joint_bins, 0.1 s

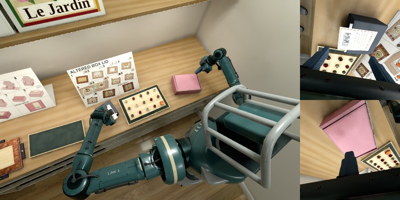R joints 45 33 -25 80 63 -102 -46, 539 -250 173, 5 35 -94, -92 37 9, 0. L joints 82 93 -103 114 83 -50 -51, 386 416 143, 31 -16 -94, 91 32 25, 98. Torso joints 471. Base. Camera 61 338 1063, 36 -19 -91, -28 -96 9

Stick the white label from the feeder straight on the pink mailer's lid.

128 128 128 128 128 128 128 0 128 127 129 126 129 128 127 228 128 128 128 128
